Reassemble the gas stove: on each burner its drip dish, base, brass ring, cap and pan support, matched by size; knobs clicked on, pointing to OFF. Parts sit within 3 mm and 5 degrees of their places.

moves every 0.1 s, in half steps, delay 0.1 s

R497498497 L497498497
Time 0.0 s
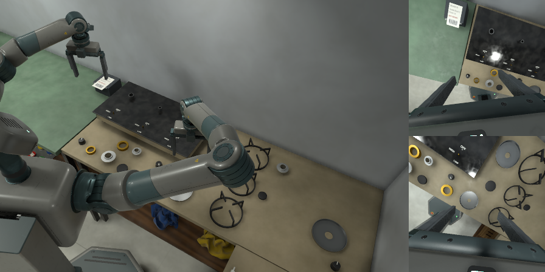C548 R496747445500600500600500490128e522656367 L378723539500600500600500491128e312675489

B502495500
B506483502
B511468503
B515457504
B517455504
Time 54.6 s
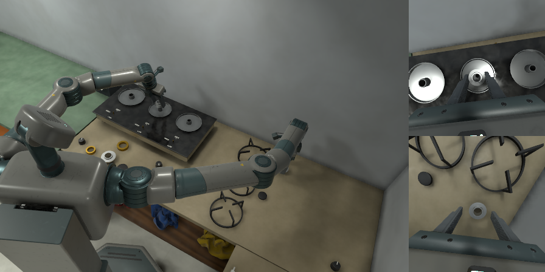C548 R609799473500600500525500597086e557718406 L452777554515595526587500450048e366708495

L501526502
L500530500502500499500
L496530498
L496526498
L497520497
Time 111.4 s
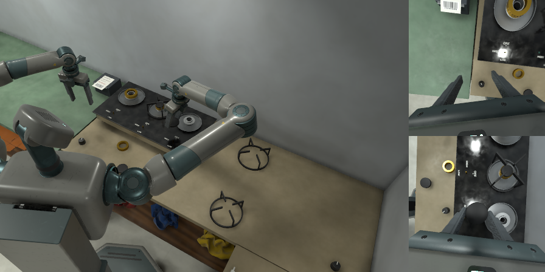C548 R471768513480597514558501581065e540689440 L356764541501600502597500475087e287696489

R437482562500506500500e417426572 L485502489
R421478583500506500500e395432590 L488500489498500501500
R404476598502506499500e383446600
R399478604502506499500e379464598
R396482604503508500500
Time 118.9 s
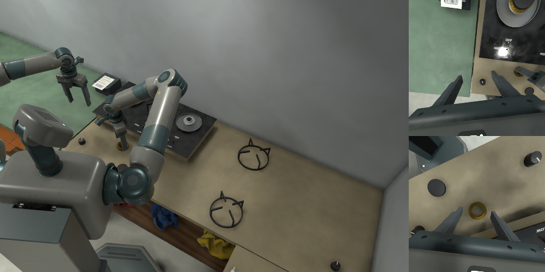C548 R406802505500600500450500586085e475689485 L354765539500600500597500475087e286696488

hold
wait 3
R499498498
hold
hold
hold
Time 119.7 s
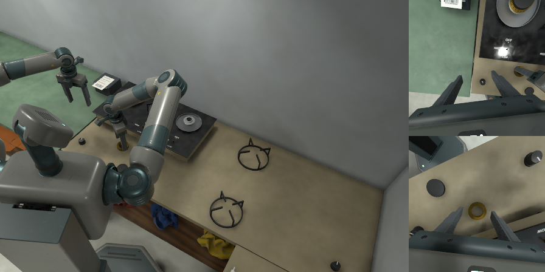C548 R406802506500600500450500586085e475689486 L354765539500600500597500475087e286696488

hold
R503512500
R501524502
R501532502
R501530502502500499489
R502524499
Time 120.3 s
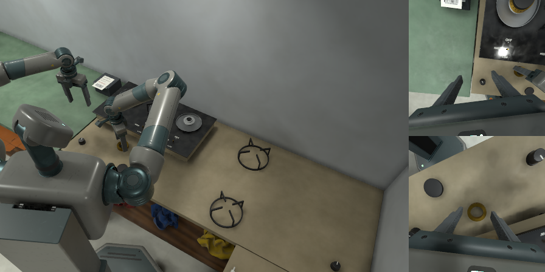C548 R406806506500600500450500586084e474692486 L354765539500600500597500475087e286696488

R500516497
R500508497500500500500
hold
hold
hold
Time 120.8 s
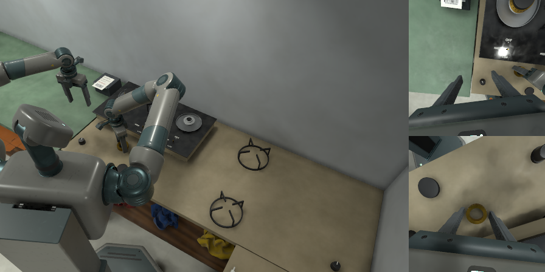C548 R406809506500600500450500586074e473694487 L354765539500600500597500475087e286696488

R502498499500500500460
R500498497500500500460
R500498497500500500460
R500498497500500500490
R502498499500500500490
R502498499500500500490
hold
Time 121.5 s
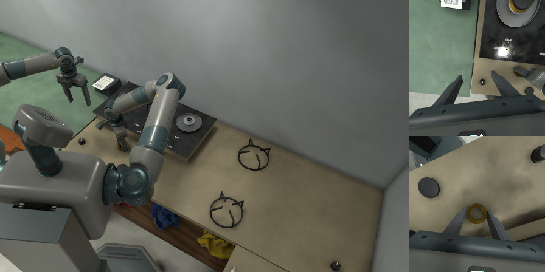C548 R406809506500600500450500586060e473694487 L354765539500600500597500475087e286696488

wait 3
R502478496
R503456497e505470493
R507418499
R515392503
R535378508
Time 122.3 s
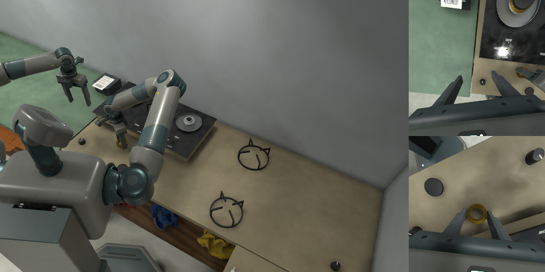C548 R406802506500600500450500586060e474690486 L354765539500600500597500475087e286696488

R558382514
R583400519
R605418527
R621438533
R629452533e594488453
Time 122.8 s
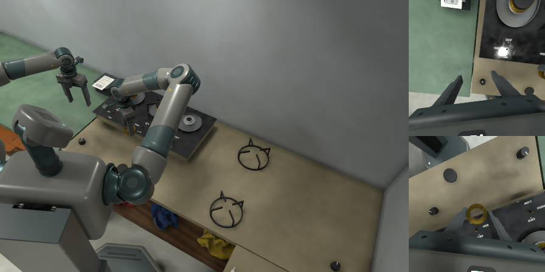C548 R423779511500600500450500586060e492676476 L354765539500600500597500475087e286696488

R633466535e590498454
R636476536e584504454
R634484537
R637488537
R637492537
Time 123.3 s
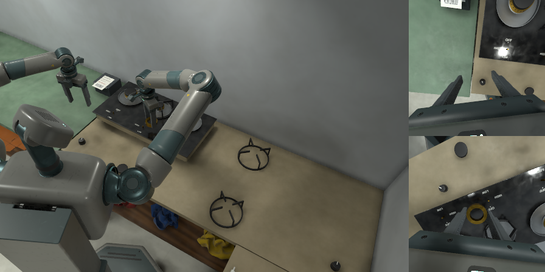C548 R447775518500600499450500586060e507676468 L354765539500600500597500475087e286696488

R637496537
R636500536
R633502535e545524470
R623506533
R610508529
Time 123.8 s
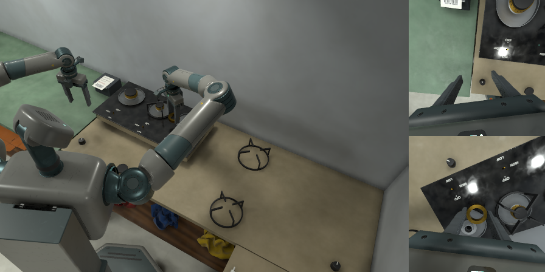C548 R475775526500600499450500586060e521681460 L355764539500600500597500475087e286696488

R586508522
R562506516
R539504509
R522502505
hold
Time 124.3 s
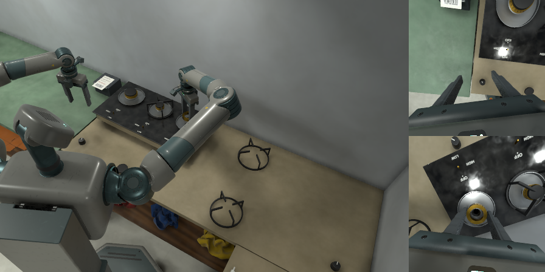C548 R491776530500600500450500586060e526685456 L355764539500600500597500475087e286696488

R504498499
hold
hold
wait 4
R496498498
hold
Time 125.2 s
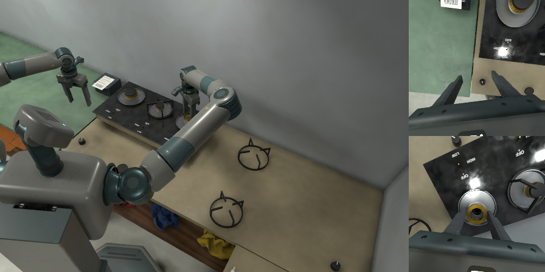C548 R492777531500600500450500586060e526685456 L355764539500600500597500475087e286696488

R495496497
hold
R497496497
hold
hold
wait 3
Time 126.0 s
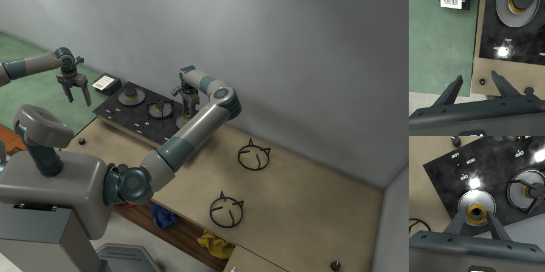C548 R491777531500600500450500586060e526685456 L355765539500600500597500475087e286696488

R499506498
R499516498
R500524497
R500524497
R500518497
R499512498
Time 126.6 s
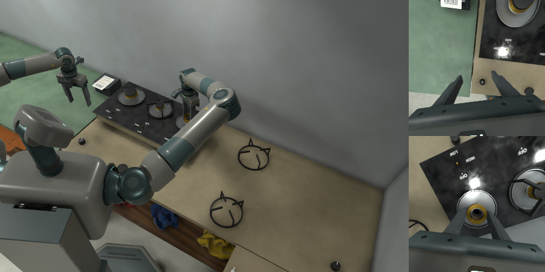C548 R491781531500600500450500586060e526687457 L355765539500600500597500475087e286696488

hold
hold
hold
R499498498501500502516
hold
hold
